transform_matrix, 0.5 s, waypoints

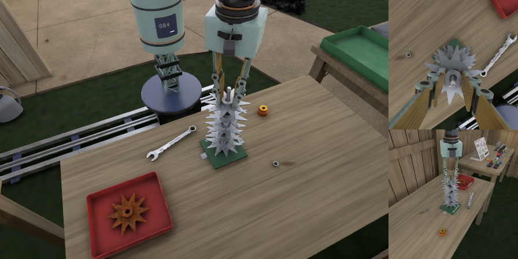R 950 -63 281, 0 0 -100, -72 -69 0, 35. Camera 1362 -327 741, -58 21 -79, 39 92 -4
matrix: 0.691 -0.723 0.000 0.950 -0.723 -0.691 0.001 -0.063 -0.001 -0.001 -1.000 0.281; gripper: 0.035

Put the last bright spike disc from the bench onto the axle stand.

matrix: 0.684 -0.729 0.000 0.950 -0.729 -0.684 0.002 -0.063 -0.002 -0.001 -1.000 0.280; gripper: 0.056
